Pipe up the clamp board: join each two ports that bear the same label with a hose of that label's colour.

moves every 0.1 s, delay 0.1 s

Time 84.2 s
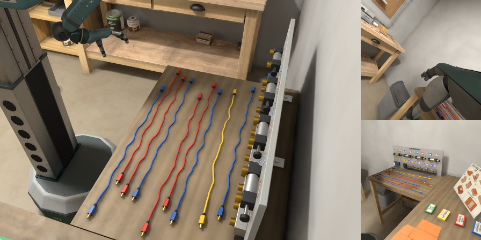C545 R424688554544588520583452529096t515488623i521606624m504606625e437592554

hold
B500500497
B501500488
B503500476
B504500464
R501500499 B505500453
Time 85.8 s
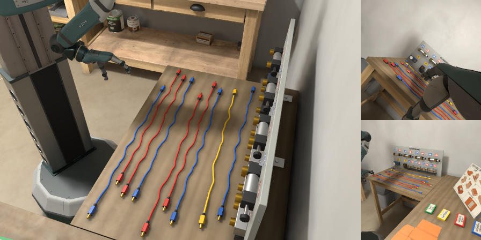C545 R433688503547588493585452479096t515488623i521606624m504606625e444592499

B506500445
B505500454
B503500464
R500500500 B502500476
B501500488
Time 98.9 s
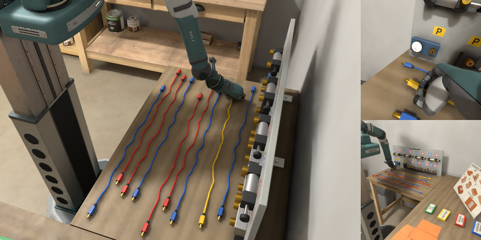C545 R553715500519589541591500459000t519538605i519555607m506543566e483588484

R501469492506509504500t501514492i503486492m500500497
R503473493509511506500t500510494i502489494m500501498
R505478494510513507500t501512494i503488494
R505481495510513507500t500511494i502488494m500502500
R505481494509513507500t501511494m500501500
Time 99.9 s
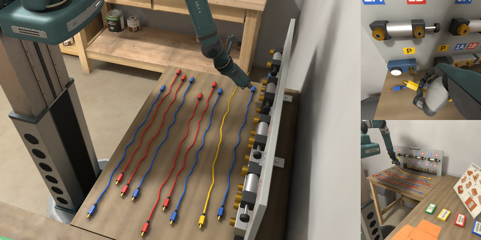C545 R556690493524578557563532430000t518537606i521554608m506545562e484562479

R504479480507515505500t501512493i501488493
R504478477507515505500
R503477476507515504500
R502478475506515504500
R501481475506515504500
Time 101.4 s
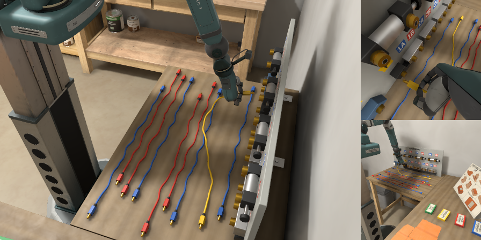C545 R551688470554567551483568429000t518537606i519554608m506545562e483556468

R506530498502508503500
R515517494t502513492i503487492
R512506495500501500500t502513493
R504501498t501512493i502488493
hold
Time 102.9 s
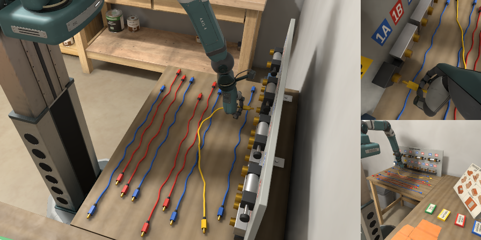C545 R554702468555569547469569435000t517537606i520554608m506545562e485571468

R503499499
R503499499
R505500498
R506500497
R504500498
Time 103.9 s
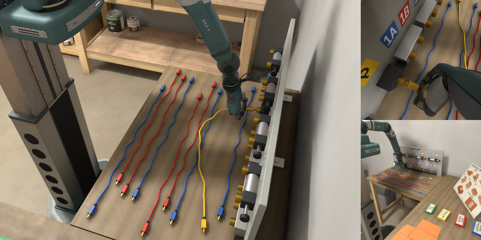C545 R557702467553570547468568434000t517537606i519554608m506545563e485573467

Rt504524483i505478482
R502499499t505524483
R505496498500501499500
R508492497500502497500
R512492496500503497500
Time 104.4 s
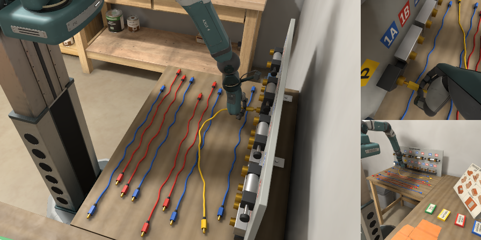C545 R557701467554570547468569435000t516538606i519554608m506545563e485573467

R514494496501503497500
R515495496
R516494496
hold
hold
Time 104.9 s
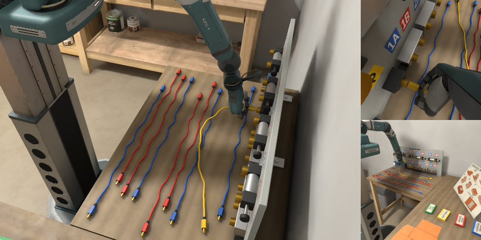C545 R560699466558568545468570436000t515538606i519555608m506545563e485573467

hold
R508497498
R505498499
R501499499
R498500500
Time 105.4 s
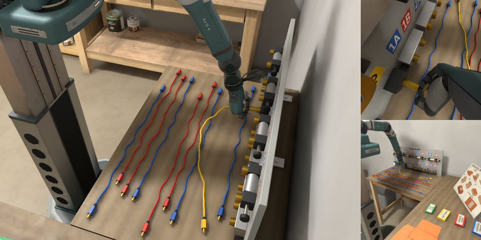C545 R560700466558568545468570436000t516538606i519555608m506545563e485573467

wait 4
R499500500
R498500500
hold
hold
R497500500t505521485i505480484
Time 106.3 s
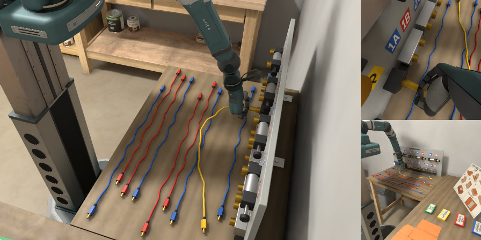C545 R559700466558567546469570436000t516538606i519554608m506545563e485572467

Rt503510493i502491493m500499505
Rt501496499i499506498m500500507
R496498499t501490502i498512500m500499509
R493492494500501500500t501489502i498513500m500499507
R492484487500501499500t500491502i499508501
R491480485498495498500t500497499i500502500
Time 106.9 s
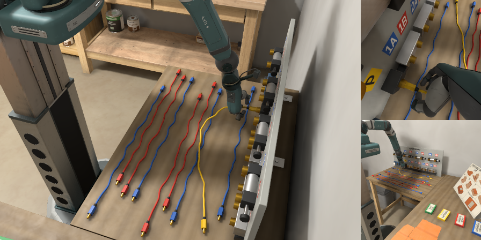C545 R557697465558567545468570436012t518528607i517566607m506544573e485570467

R492479486495489498500t500501499
R493480486494485497500
R494482485493484497500
R492484482492483497500
R490486477491483497500
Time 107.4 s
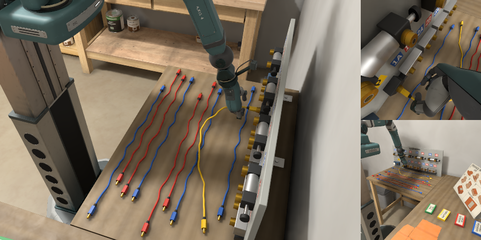C545 R553687457551570551488564424012t518528607i518567607m506543574e483558461

R486489471491484498500
R483491466490485498500
R482492464489485498500
R482493463489485498500
R482493463488486499500
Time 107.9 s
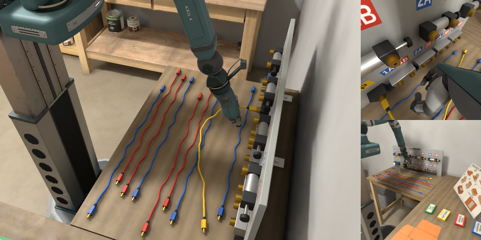C545 R544682440539577550515549414012t518528607i518567607m506543574e479550451

R481493463488486499500
R482493464488486500500
R482493464488486500500
R481493464487486501500
R482493465487486501500
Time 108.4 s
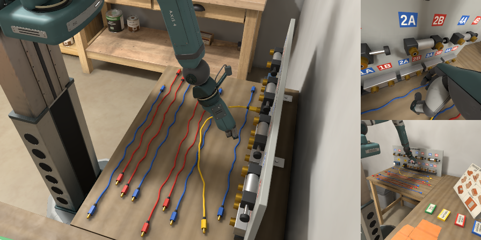C545 R534679420527588540538528412012t518528607i518567607m506543574e474546440

R483493465487487502500
R482493466487487503500
R482493466487487503500
R483494466487488503500
R483494467487488504500
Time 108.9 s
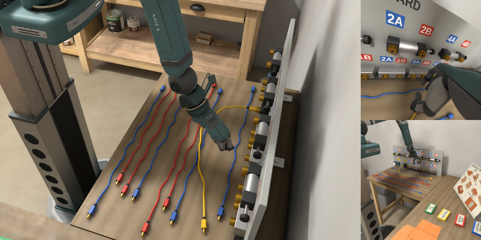C545 R524675402515596522558510419012t518528607i518567607m506543574e467542431

R482494467486488504500
R483494468486488505500
R483494468486488505500
R484494469486488506500
R484495470487488506500
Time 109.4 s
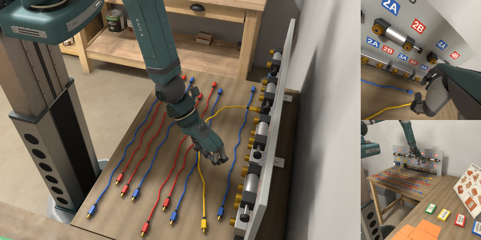C545 R514672384504600499575497434012t518528607i518567607m506543574e461540424

R487497473487488506500
R489500476487488506500
R492503479488488507500
R495504482488488507500
R497507486488487507500
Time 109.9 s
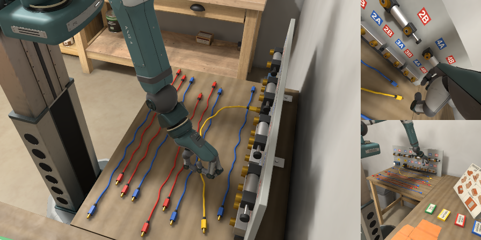C545 R508672370495597476588493454012t518528607i518567607m506543574e457541419

R499508488488487506500
R500509490488488506500
R501511491488488506500
R504514491489488506500
R507518492490489506500
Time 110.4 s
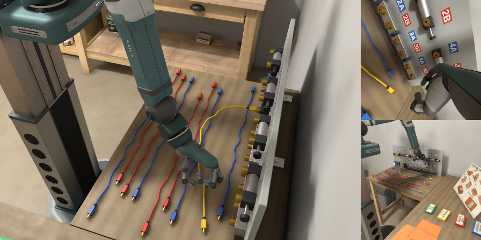C545 R508676363492588453597497477012t518528607i518566607m506543574e458548416

R510521494494493504500
R511522495498497501500
R507514498
hold
hold
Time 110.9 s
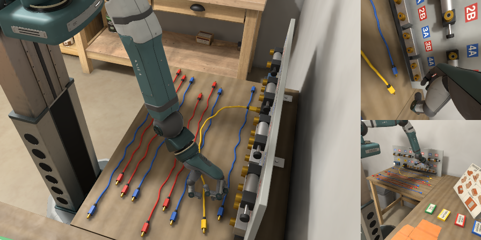C545 R512685360492584446599500486012t518528607i518567607m506543574e460559415

hold
R501500500
hold
hold
hold
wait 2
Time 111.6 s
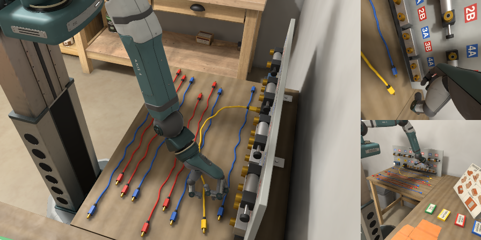C545 R513685360492584446599500486012t518528607i518567607m506543574e461559415

hold
R501500499
hold
R500500500
hold
R500500500
R500505500e500505500
R500513500e500513500
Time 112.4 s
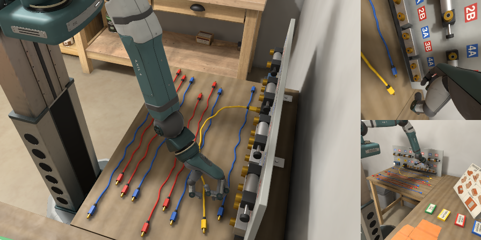C545 R513685360492584446599500486012t518528607i518566607m506543574e461559415

R500521500e500520500
R500525500e500525500
R500525500e500525500
R500523500e500523500
R500521500e500522500
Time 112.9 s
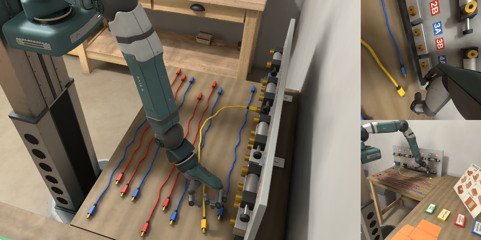C545 R513698360492584446599500486012t518528607i518566607m506543574e461570415

R500518500e499518500
R500510500e499510501
hold
hold
hold
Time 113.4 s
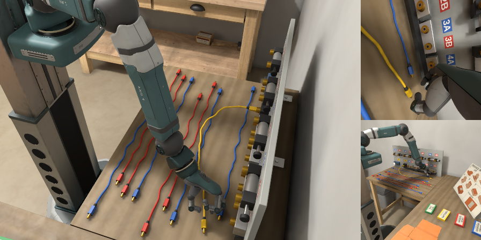C545 R513703360492584446599500486012t518528607i518567607m506543574e461578415

hold
R500501500
R499505501501502498500
R497510501502504496500
R496513501502505495500
R497514500503506494500
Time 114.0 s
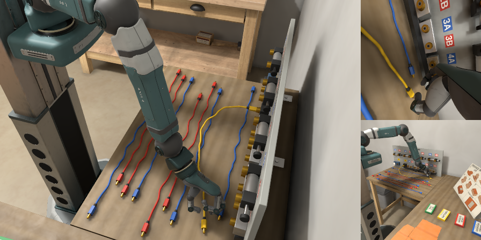C545 R512706360493585448598497483012t518528607i518566607m506543574e461580415

R499515500503505495500
R502515500
R503514500500501499500
R503512499500500499500
R502508500
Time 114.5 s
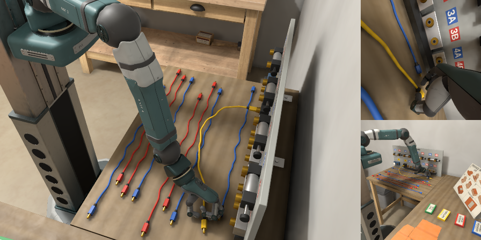C545 R512713360495587451597492476012t518528607i518567607m506543574e461587414

hold
hold
hold
R500503500t501504500i500495500
R500504500
hold
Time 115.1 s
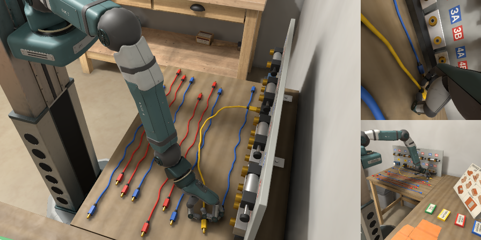C545 R513715360496587451597491476010t516529606i518564608m506543574e461589414

Ri501495500
Rt502502501
Rt502498501i501495500
Ri500495500
hold
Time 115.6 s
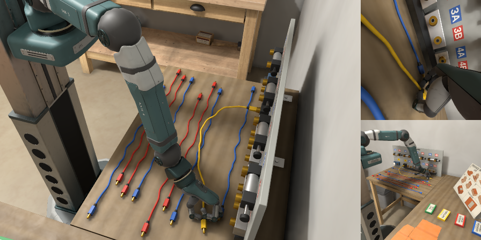C545 R513715360496587451597491476004t516531606i519558607m506543574e461590414

R499503500t501498501i500496501
Ri500496500
Rt501499501i500498500
Rt502509497i501493495m500500499
Rt503519492i503485490m500500497
Rt505524487i505481485
Rt504522487i505480485m500500497
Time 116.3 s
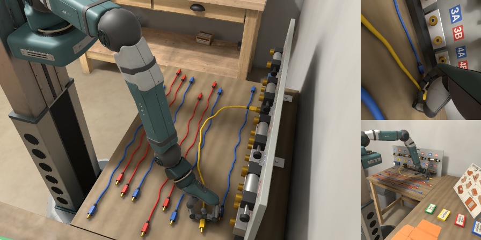C545 R513715360496587451597491476000t516534605i519552606m507543573e461590414

Rt504521487m500500497
Rt504521487i505479485m500500497
R495494502t504521487m500500497
R491484505t504522486m500500497
R489474511500499501500t504520488i505480486m500500497
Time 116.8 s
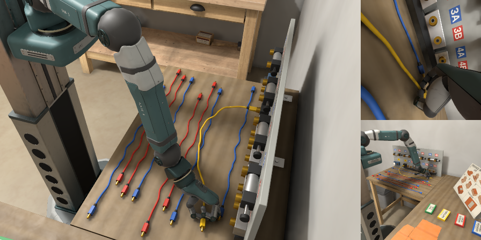C545 R512715360496587451597491476000t517536605i519552607m507544568e461589414

R488470520500498502500t503517490i504482488m500500497
R497472531500494504500t503513493i503485491m500500497
R510476539500490506500t503516491i504483489
R518479543501487507500t503519489i504481487m500501498
R519480545501486508500t504522486i505479484
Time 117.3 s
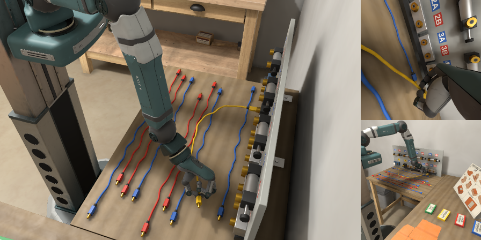C545 R510701373496587450599496485000t516535606i519552608m507544564e462571419

R519481546500486508500t504520488i505481486m500501499
R519483547500486507500t504517490i504483488
R520486548500485507500t503518489i504483487
R520489549500485507500t503514493i503486491m500501499
R520492549499485507500t503513493i503487491m500501500
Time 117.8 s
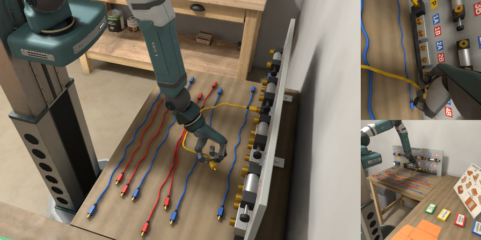C545 R521691398497586449599510511000t516535606i519552608m507545562e468559434

R519496550499485506500
R520498550499485506500m500500501
R519500551499485506500
R519500551499484506500
R519500551499484506500
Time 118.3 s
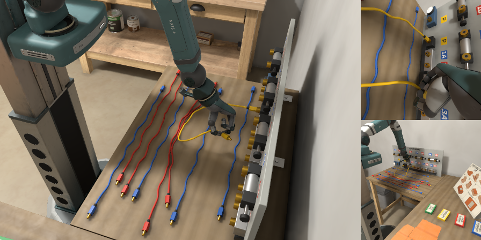C545 R531689423502585447590522538000t516535607i519552608m507546562e473555448

R519500551499485505500
R518501551499485505500
R519501551498485505500
R519501551498485505500
R519500551498485505500t503517491i504484489
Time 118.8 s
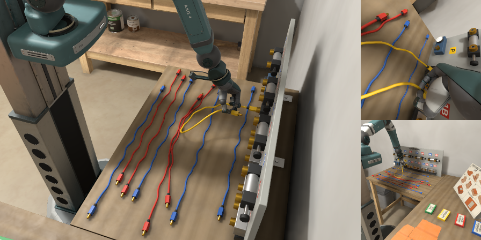C545 R541689450509584446572532561000t516535607i519552608m507545562e477557464

R518500551498485505500t503519489i504482487
R518500551498485505500t504521486i505480484
R518500551498486505500t504523484i505479482
R517503550498486505500t505525483i506477480
R516505549497486505500
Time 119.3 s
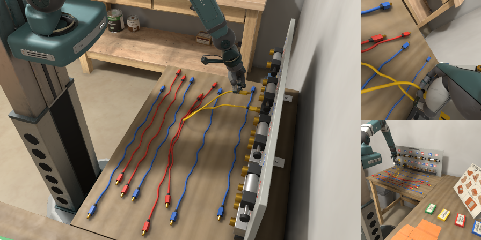C545 R552689476516582445549541577000t516535606i519551608m507545562e480562478

R513515542497487505500
R510526532497488505500
R513526516498493504500
R518517502
R514508497500501500500
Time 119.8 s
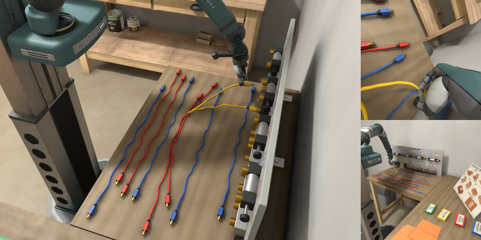C545 R560698495519581445527549582000t516535606i519551608m507545563e483579488

R506503498
Ri506478481
Rt504521487i505481485m500500499
Rt503517490i504484488m500500498
Rt503513493i503487491
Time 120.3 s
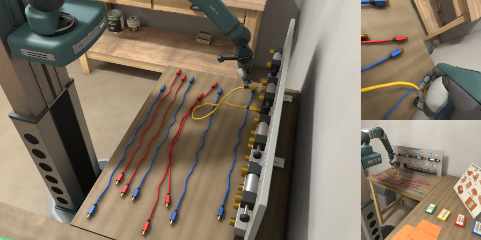C545 R563701494519581445528550582000t516535606i519552608m507545562e484584488

Rm499500500
Rm500500501
hold
R501499499501502501500
R502499499501505501500
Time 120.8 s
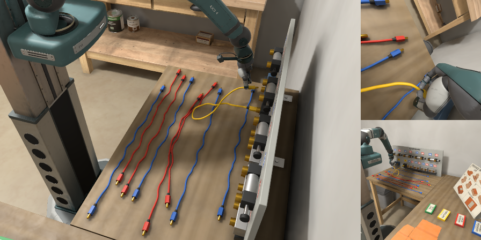C545 R563701494519581445528549582000t516535607i519552608m507545562e484584488

R503500499502507502500
R503500499502507502500
R503499499
hold
R500500500
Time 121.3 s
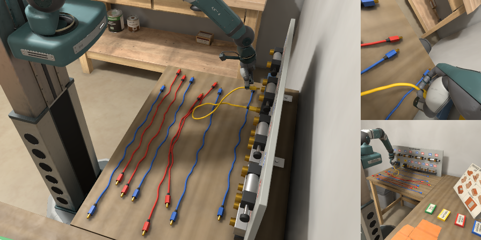C545 R564700494511583445534548581000t516535607i519552608m507545562e484587487

hold
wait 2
R501500500500501500500
R502500499
R503500499
R504500499
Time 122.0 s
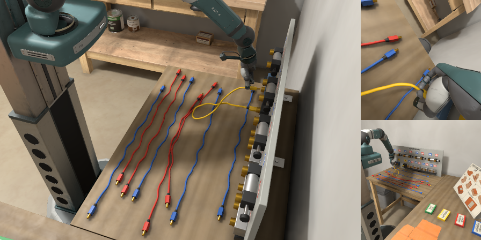C545 R565701494511583445535548580000t516535607i519552608m507545562e484587487

R505500498
R505500498
hold
R502499499t503515492m500500501
Rt503517491i504484489
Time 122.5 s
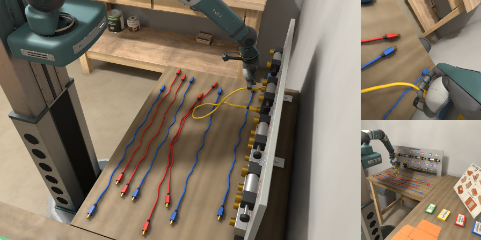C545 R567701493511583445535548580000t517535607i519551608m507545562e484590487

Rt503519489i504482487
Rt504522486i505481484
Rt504524484i505479482
R503499500t505526482i506477480
R506498502
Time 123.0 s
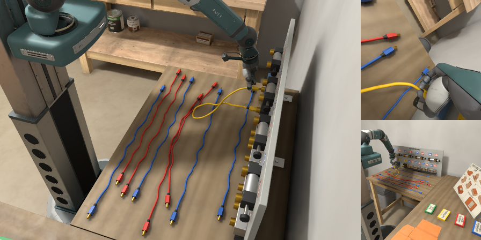C545 R567701493511583445535548580000t517535606i519551608m507545563e484590487

R510496503500500500500
R513495502
R514496499
R515495497
R514495496
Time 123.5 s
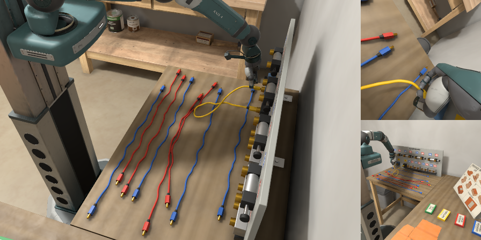C545 R569700494510583445534549580000t517535606i519552608m507545563e484594487

R512495498
R512495498500500499500
hold
hold
R508495499
